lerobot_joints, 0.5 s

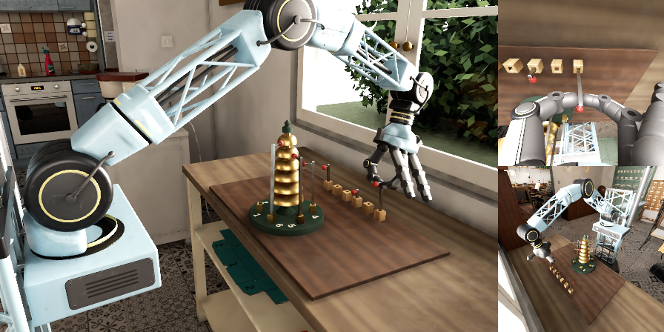R joints 3 53 6 65 -7 82 98, 822 -19 117, -33 -5 -94, -8 -99 8, 3, tips 0 -16 159, 30 125 157, 0 11 161, -30 124 157. Torso joints 420. Base. Camera 41 -703 529, 45 83 -33, 88 -48 -2
{"j1.pos": 3.3, "j2.pos": 52.5, "j3.pos": 5.8, "j4.pos": 64.8, "j5.pos": -7.1, "j6.pos": 82.0, "j7.pos": 98.3, "grip.pos": 2, "thumb_x.pos": 0.0, "thumb_y.pos": -15.7, "thumb_z.pos": 159.0, "index_x.pos": 30.3, "index_y.pos": 124.5, "index_z.pos": 157.1, "middle_x.pos": 0.0, "middle_y.pos": 11.1, "middle_z.pos": 161.1, "ring_x.pos": -30.3, "ring_y.pos": 124.3, "ring_z.pos": 157.2, "t1.pos": 420.2, "forward.pos": 0.0, "left.pos": 0.0, "turn_left.pos": 0.0}

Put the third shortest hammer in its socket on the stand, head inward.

{"j1.pos": 3.3, "j2.pos": 51.5, "j3.pos": 5.7, "j4.pos": 64.5, "j5.pos": -7.0, "j6.pos": 83.3, "j7.pos": 98.1, "grip.pos": 0, "thumb_x.pos": 0.0, "thumb_y.pos": -7.2, "thumb_z.pos": 153.3, "index_x.pos": 30.3, "index_y.pos": 112.6, "index_z.pos": 166.4, "middle_x.pos": 0.0, "middle_y.pos": -3.1, "middle_z.pos": 152.2, "ring_x.pos": -30.3, "ring_y.pos": 111.8, "ring_z.pos": 166.9, "t1.pos": 420.2, "forward.pos": -0.1, "left.pos": 0.0, "turn_left.pos": 0.0}
